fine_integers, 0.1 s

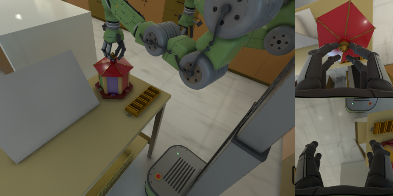R 433 -260 1064, 0 0 -100, 0 100 0, 126, tips 18 -74 147, 18 74 147, -18 74 147, -18 -74 147. L 584 127 1025, 0 1 -100, -14 -99 -1, 24, tips 19 19 147, 18 -20 146, -18 -16 145, -18 14 145. Base. Camera -18 605 1480, 43 -58 -69, -74 -67 10
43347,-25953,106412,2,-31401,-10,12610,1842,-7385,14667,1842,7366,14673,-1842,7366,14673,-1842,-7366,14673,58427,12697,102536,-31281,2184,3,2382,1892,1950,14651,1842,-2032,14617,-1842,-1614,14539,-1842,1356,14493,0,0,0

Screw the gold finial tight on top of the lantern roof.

43368,-25965,106395,-1,-31408,5,12610,1842,-7381,14669,1842,7362,14675,-1842,7362,14675,-1842,-7362,14675,58749,13495,102457,-29822,9704,0,853,1880,1522,14548,1842,-1434,14471,-1842,-1359,14446,-1842,1254,14469,0,-1,0
